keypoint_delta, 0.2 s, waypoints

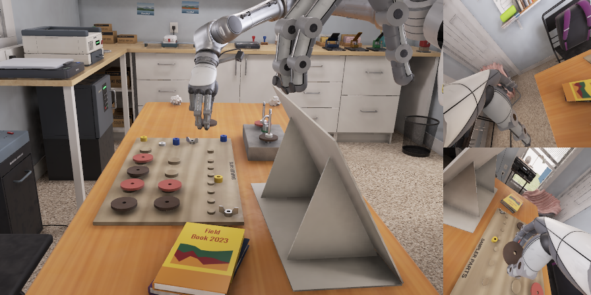R -36 304 1052, -1 100 1, -19 0 -98, 51, tips 13 17 134, 26 84 136, 7 84 136, -11 47 60. L 119 64 392, 0 100 0, 96 0 28, 104, tips 9 10 133, 25 -112 135, 6 -113 135, -11 -113 131. Base. Camera 453, 1 34 94, 100 -2 0

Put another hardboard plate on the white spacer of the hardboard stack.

R622453574475501483530500514t501515498i499492499m500493499r500499500 L500501500 B500500500
